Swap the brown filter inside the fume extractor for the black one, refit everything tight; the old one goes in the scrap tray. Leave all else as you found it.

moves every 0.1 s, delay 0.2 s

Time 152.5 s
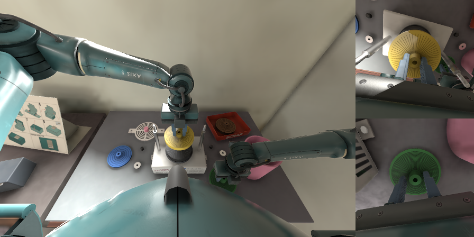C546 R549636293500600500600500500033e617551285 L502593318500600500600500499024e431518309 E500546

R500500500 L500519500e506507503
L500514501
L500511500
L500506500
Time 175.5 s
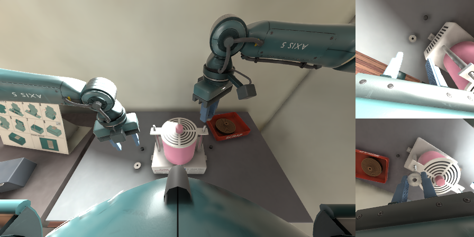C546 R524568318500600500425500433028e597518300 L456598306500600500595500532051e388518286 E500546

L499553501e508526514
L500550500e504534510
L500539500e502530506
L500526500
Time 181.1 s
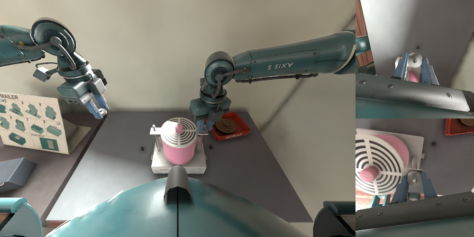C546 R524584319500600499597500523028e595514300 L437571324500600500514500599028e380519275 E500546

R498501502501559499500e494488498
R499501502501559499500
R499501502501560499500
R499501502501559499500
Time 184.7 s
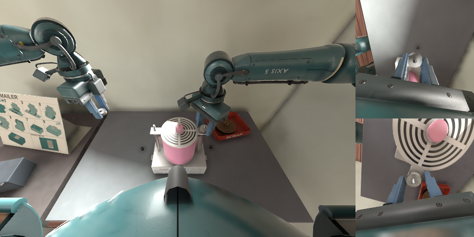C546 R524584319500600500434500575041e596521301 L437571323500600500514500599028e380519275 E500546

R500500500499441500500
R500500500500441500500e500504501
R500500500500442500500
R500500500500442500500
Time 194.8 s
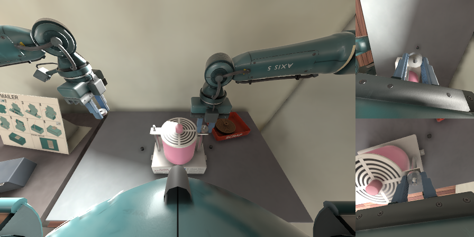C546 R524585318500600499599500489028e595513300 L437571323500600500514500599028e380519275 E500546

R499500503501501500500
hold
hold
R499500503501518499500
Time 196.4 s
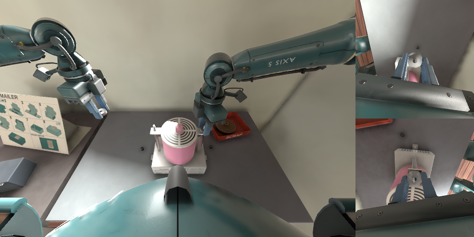C546 R524585318500600500525500403028e593507298 L437571323500600500514500599028e380519275 E500546

hold
hold
hold
R500500501500502500521 L510500499
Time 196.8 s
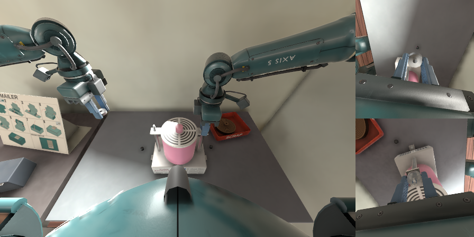C546 R524585319500600500494500400030e592505298 L437571323500600500514500599028e380519275 E500546

L522499497
L535498496
R501499501 L544498495
R501496501 L551498493
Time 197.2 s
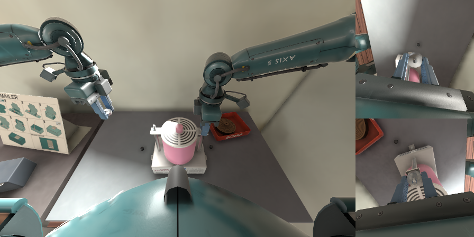C546 R524585319500600500493500400030e592505298 L443571323500600500514500599028e382518278 E500546

R501490501 L553498493
R500484500500500500500 L551498493e536485525
R500479500500499500500 L547498493
R503475502500496500500 L536498495
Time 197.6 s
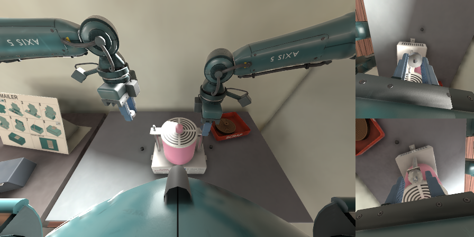C546 R524582319500600500492500400050e592505297 L465570320500600500514500599028e395513289 E500546

R507477505500491500486 L525499496
R514492510500478500500e511503495 L512500499
R521511515500466500500e515514499 L503500500
R525527517500458500500e517524502
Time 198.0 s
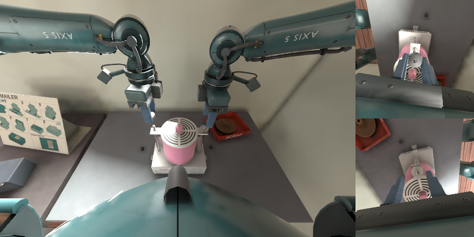C546 R526572321500600500504500400044e594502294 L480569318500600500514500599028e407508297 E500546

R525536517500453500500e516528503
R524538517500451500500e514528503
R523539516500452500500e512527502
R518543512500463500500e508525503
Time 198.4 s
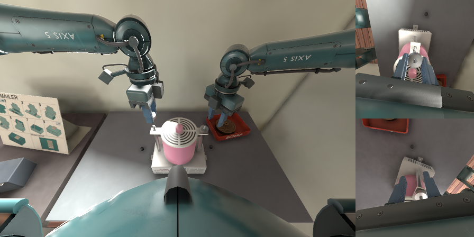C546 R537585328500600500564500423037e601511294 L480569318500600500514500599028e408508297 E500546

R513546509500475500500e503523505
R506547505500487500500
R501548501500495500500
R500547500
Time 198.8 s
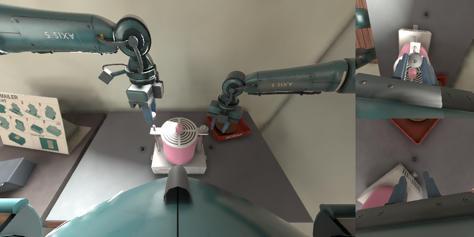C546 R545604333500600500593500463037e605522296 L480569318500600500514500599028e408508297 E500546

R500544500
R500534500
R499522500
R500510500
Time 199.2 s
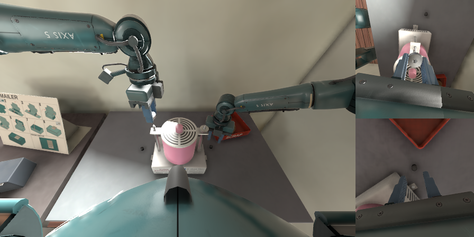C546 R545624333500600499594499465037e602533300 L480569318500600500514500599028e408508297 E500546

hold
R500500500
hold
R500501500 L500501500
R500508500 L500506500
R499515500 L501512500
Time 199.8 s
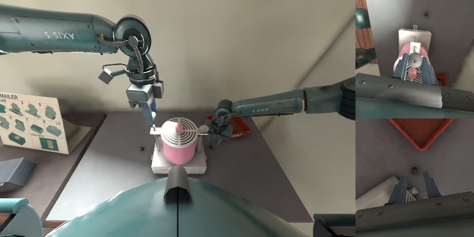C546 R545629333500600500594500465037e601536301 L480569318500600500514500599028e408508297 E500546

R499517499e496505503 L501516500
R500516500 L501517500
R500513500 L500513500
R500511499 L501509500
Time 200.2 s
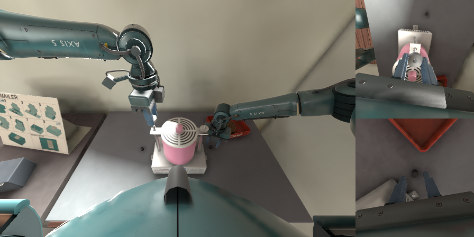C546 R544634333500600500594500465037e599539302 L480574318500600500515500599028e408510298 E500546

L500508500
R500501500 L500508500
L500505500
hold
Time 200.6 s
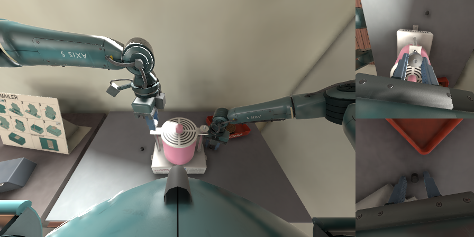C546 R544638333500600500594500465037e598541303 L480579318500600500515500599028e408512299 E500546

R500500500
hold
R500500500500500500463 L500500500500499500500
L500503501500493500500
L500506501501488500500
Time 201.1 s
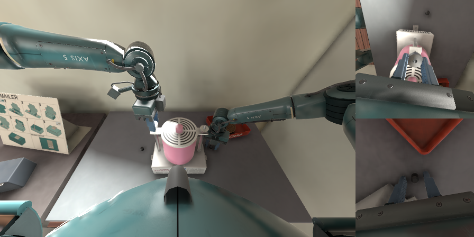C546 R544638333500600500594500465037e598541303 L480580318500600500515500599028e409513300 E500546

L500507500501490500500
L500507500500494500500
L500508500
L500508500500499500500
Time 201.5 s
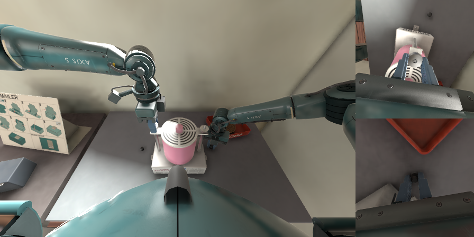C546 R544638333500600500594500465016e598541303 L480582318500600501502499600028e409513300 E500546

L500505500
hold
hold
R500492501 L500501501500519500500
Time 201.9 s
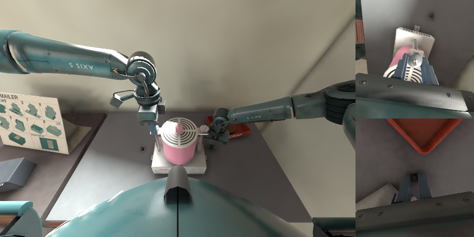C546 R544638333500600500594500465015e598541303 L480585318500600500499500600028e409514301 E500546

R501481500 L500501501500539500500
R504469499500498500500 L500502501500550500500
R508461497500496500500 L500502501500555500500e499504501
R512455495500495500500 L500502502500559500500
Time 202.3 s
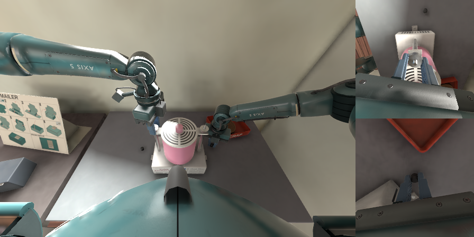C546 R545633333500600500594500466015e599539302 L480585318500600500536500593028e409516301 E500546

R516456493499493500500 L500501502500559500500
R518455492499492500500e520477479 L500501502500560500500
R517456492499492500500e519478478 L501501502500559500500
R517456493500492500500 L501501503500559499500
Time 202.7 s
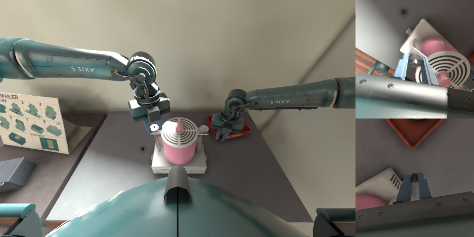C546 R551613330500600500597500474015e608529295 L480585317500600500595500532028e408519302 E500546

R518456493500492500500 L502501503500559499500
R519456493499492500500 L502501503500560500500
R518457493499493500500 L502501502500559499500e500505501
R517458493499493499500 L503501502500559499500
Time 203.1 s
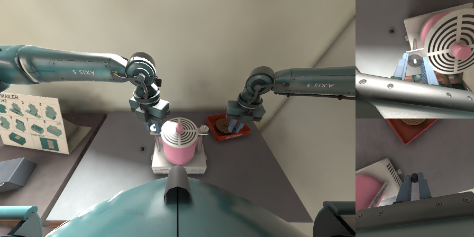C546 R559593327500600501599500487015e617521285 L480585318499600500585500447028e407522302 E500546

R516461493500493499500 L503501502500560499500
R512471495500495500500 L503501501499559499500
R509481497499497500500 L504501501499560499500e500504501
R505492500499498500500 L504501501499559499500e501503501
